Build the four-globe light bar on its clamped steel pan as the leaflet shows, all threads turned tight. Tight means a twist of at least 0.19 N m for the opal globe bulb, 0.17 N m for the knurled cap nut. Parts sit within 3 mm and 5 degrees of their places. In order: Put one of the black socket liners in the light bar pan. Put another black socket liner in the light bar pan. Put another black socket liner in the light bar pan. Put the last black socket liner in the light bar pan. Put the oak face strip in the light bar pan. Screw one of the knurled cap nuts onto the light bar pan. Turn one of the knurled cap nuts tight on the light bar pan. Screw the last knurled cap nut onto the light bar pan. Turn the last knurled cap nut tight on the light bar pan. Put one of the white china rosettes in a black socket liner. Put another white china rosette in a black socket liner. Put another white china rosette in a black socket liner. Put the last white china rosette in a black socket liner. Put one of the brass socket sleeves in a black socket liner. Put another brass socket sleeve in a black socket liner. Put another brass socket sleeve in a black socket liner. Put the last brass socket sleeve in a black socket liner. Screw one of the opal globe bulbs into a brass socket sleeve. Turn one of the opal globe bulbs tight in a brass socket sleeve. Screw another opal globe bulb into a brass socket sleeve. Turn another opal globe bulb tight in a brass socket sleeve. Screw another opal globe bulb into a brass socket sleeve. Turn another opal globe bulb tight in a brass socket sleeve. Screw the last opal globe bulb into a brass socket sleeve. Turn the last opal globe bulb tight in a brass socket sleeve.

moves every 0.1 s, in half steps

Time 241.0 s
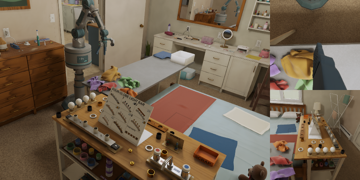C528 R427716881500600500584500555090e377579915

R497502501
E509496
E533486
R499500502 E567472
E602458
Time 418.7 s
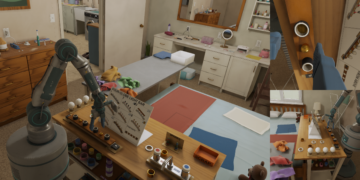C528 R463743568509599505586490550071e416597543

R443492608501456498500
R437494617501450498500
R437492621503446500500
R438494624503446500500
R440500627503450500500
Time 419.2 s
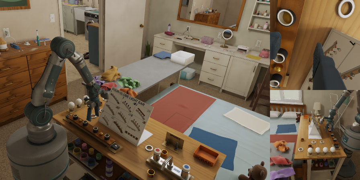C528 R449741597507599508557489582071e408597555

R448512629503464501500
R459528630
R473540623504508503500
R486546613503526501500
R497544591503534501500
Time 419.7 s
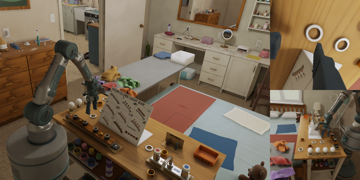C528 R440748631507599509553489584071e407606574

R501542562503528501500
R503532534503518501500
hold
hold
hold
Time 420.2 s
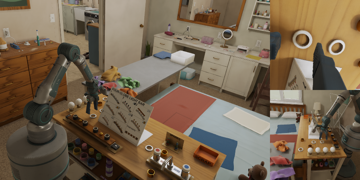C528 R441753637507599509562488578071e408613582

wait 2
R499502498
R500510497
R500522497
R503534498
R503536498502502499500
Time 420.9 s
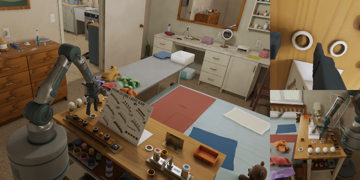C528 R441756637507599509561488578071e410615584

R502536496
R500534497
R500530497
R500524497
R499514496
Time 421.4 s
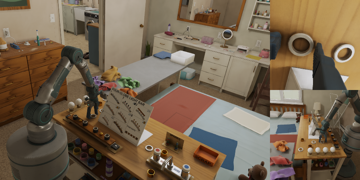C528 R441765637508599510562488577071e412619588

R498510497
hold
R499502498
hold
R499502498500500500477
R499502498
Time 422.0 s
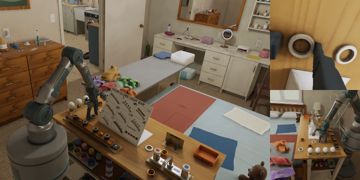C528 R441766637508599509562488577071e412620588

hold
hold
hold
hold
R502502499502500499492
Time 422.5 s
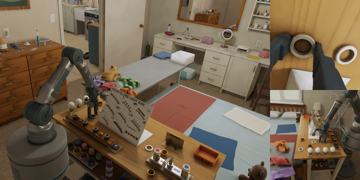C528 R441766637507599509562488577054e412620588

hold
hold
hold
R496482495
R492458493
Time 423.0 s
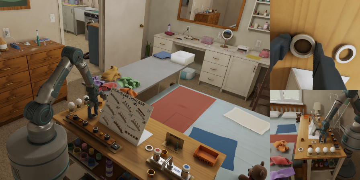C528 R441763636508599509562488577054e412619588

R477440480
R460436466500498500500
R442428449
R431422442
R425426434
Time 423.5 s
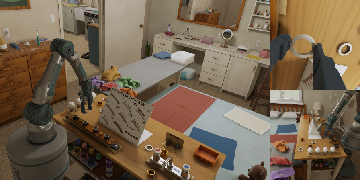C528 R429745626509599510561487578054e401604574

R421440432
R424458432
R430474440
R447492455
R464504470
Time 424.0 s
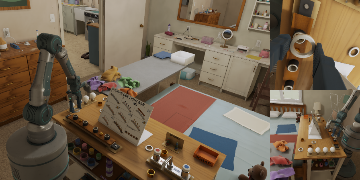C528 R413737613509599510561487578054e389594558

R482508484
R494504492
hold
hold
R499514498500502500500
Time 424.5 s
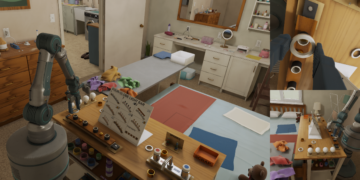C528 R411738611508599510561488578054e388593558

R499528496
R499536496
R499532496
R499526496
R499520498
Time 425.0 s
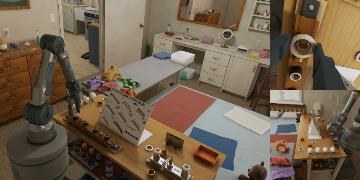C528 R411745611508599509562488577054e391596564

R499516498
R499514498
R500514497
R500516497
R499518498
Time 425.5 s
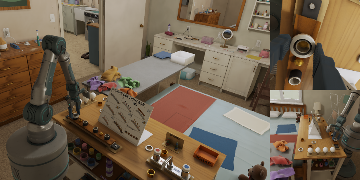C528 R411749610508599509562488577054e392598567

R499520498
R499522498
R500522497
R499516498
R499512498
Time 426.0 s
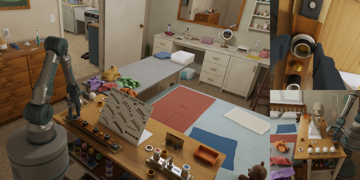C528 R411753611508599509562488577054e393601572

R499508498
R500506497
R500504497
hold
hold
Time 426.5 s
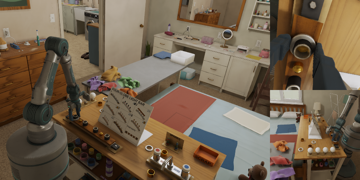C528 R411754611508599509562488577054e394602573

R500504497502500499511
hold
hold
hold
R501488502
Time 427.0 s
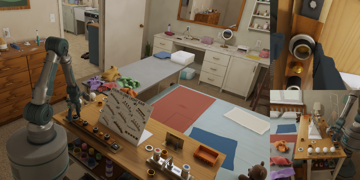C528 R411754610508599509562488577065e394602573

R502466503
R504448505501500502506
R507444505
R521452519500500500500
R541466542
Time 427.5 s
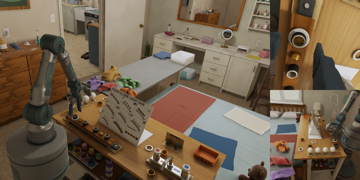C528 R414742614508599510562488577071e391596564

R562482565
R580500584
R590514594
R595524596
R595528596
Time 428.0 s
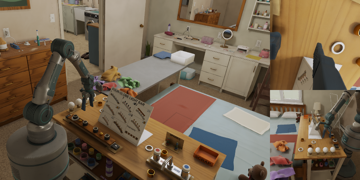C528 R435744636507599509562489577071e402605575

R593530597
R588532594
R581530586
R568528569
R549528548
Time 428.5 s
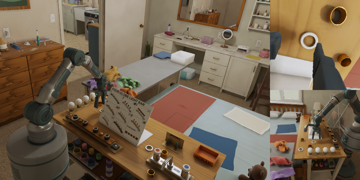C528 R454750656507599509562489578071e414622589

R527524527
hold
R501504502
hold
R499502498
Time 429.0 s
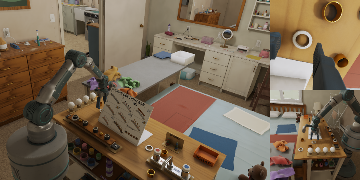C528 R458753659508599509562488577071e416626592

R499504498
R500514497
R502528496
R505536496
R505536496
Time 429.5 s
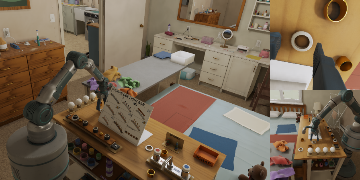C528 R458758659508599509562488577071e417629593

R503534498
R500532497
R499526498
R498520497
R498512497
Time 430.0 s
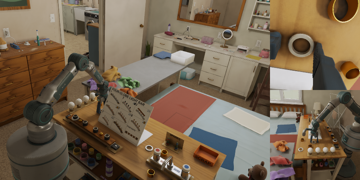C528 R458765659508599509562488577071e419633596

hold
R500502497
hold
R499502498500500500478
R499500498
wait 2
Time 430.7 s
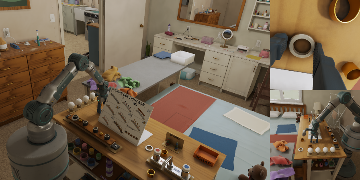C528 R458765659507599509562488577055e419633596

hold
hold
hold
R499502498502500499490
hold
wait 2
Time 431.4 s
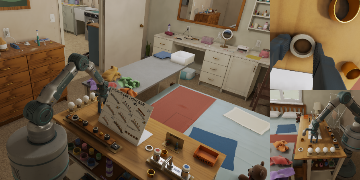C528 R458766659508599509562488577054e419633596

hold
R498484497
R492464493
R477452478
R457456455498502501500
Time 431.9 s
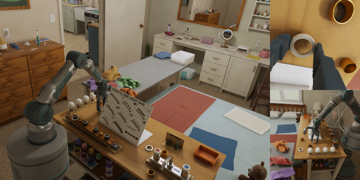C528 R455759656508599510562487577054e417628593

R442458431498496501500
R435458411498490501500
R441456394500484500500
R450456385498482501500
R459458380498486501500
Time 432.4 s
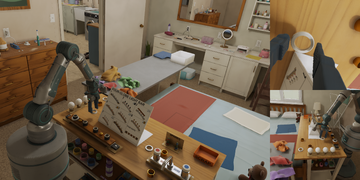C528 R441747632507599511554487583054e408609578

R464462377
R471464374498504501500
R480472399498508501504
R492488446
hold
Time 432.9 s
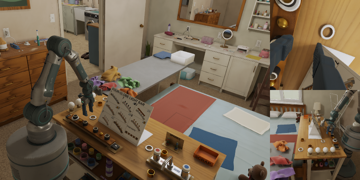C528 R436741610507599511555486582048e402597560

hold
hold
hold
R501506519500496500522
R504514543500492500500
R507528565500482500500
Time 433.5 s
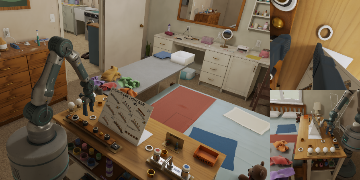C528 R437742614507599511553487584062e403599564

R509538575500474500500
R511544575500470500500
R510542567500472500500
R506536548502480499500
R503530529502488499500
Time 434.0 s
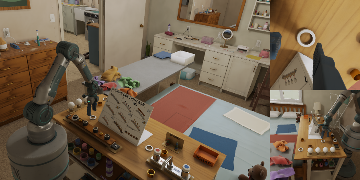C528 R439751630504599511535489593070e409610578

R502518512
hold
R499500498
hold
hold
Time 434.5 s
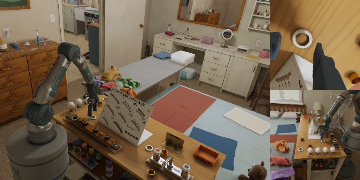C528 R439754633504599511532488594070e409611580

R499514498
R499526498
R499534498
R499534498
R499534498
